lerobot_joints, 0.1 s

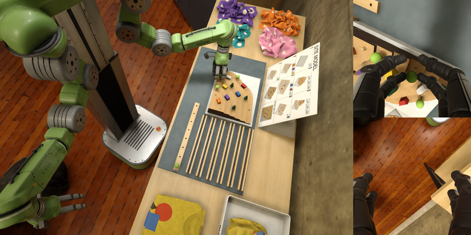R joints 62 -22 96 42 111 158 -8, 268 -549 222, 0 0 -100, 54 84 0, 126, tips 18 -74 147, 18 74 147, -18 74 147, -18 -74 147. L joints 36 -21 63 67 72 -141 -31, 427 361 103, 15 -24 -96, -55 78 -29, 17, tips 19 17 146, 18 -17 146, -18 -17 147, -18 17 147. Torso joints 771. Base. Camera 608 -349 1028, -22 37 -90, 84 55 1
{"right_j1.pos": 61.9, "right_j2.pos": -22.0, "right_j3.pos": 96.3, "right_j4.pos": 42.1, "right_j5.pos": 111.0, "right_j6.pos": 158.1, "right_j7.pos": -8.4, "right_grip.pos": 100, "right_thumb_x.pos": 18.4, "right_thumb_y.pos": -73.8, "right_thumb_z.pos": 146.7, "right_index_x.pos": 18.4, "right_index_y.pos": 73.7, "right_index_z.pos": 146.7, "right_middle_x.pos": -18.4, "right_middle_y.pos": 73.7, "right_middle_z.pos": 146.7, "right_ring_x.pos": -18.4, "right_ring_y.pos": -73.7, "right_ring_z.pos": 146.7, "left_j1.pos": 36.4, "left_j2.pos": -20.6, "left_j3.pos": 62.6, "left_j4.pos": 66.9, "left_j5.pos": 72.3, "left_j6.pos": -140.7, "left_j7.pos": -31.2, "left_grip.pos": 14, "left_thumb_x.pos": 18.5, "left_thumb_y.pos": 16.6, "left_thumb_z.pos": 146.2, "left_index_x.pos": 18.4, "left_index_y.pos": -16.6, "left_index_z.pos": 146.5, "left_middle_x.pos": -18.4, "left_middle_y.pos": -17.2, "left_middle_z.pos": 146.8, "left_ring_x.pos": -18.4, "left_ring_y.pos": 16.6, "left_ring_z.pos": 146.5, "t1.pos": 770.7, "forward.pos": 0.0, "left.pos": 0.0, "turn_left.pos": 0.0}

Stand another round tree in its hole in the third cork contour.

{"right_j1.pos": 61.9, "right_j2.pos": -22.0, "right_j3.pos": 96.3, "right_j4.pos": 42.1, "right_j5.pos": 111.0, "right_j6.pos": 158.1, "right_j7.pos": -8.4, "right_grip.pos": 100, "right_thumb_x.pos": 18.4, "right_thumb_y.pos": -73.8, "right_thumb_z.pos": 146.7, "right_index_x.pos": 18.4, "right_index_y.pos": 73.6, "right_index_z.pos": 146.7, "right_middle_x.pos": -18.4, "right_middle_y.pos": 73.6, "right_middle_z.pos": 146.7, "right_ring_x.pos": -18.4, "right_ring_y.pos": -73.6, "right_ring_z.pos": 146.7, "left_j1.pos": 37.0, "left_j2.pos": -20.2, "left_j3.pos": 63.3, "left_j4.pos": 65.4, "left_j5.pos": 73.8, "left_j6.pos": -141.6, "left_j7.pos": -30.7, "left_grip.pos": 14, "left_thumb_x.pos": 18.5, "left_thumb_y.pos": 16.7, "left_thumb_z.pos": 146.1, "left_index_x.pos": 18.4, "left_index_y.pos": -16.4, "left_index_z.pos": 146.6, "left_middle_x.pos": -18.4, "left_middle_y.pos": -13.2, "left_middle_z.pos": 145.8, "left_ring_x.pos": -18.4, "left_ring_y.pos": 13.1, "left_ring_z.pos": 145.6, "t1.pos": 770.7, "forward.pos": -0.1, "left.pos": 0.1, "turn_left.pos": 0.0}
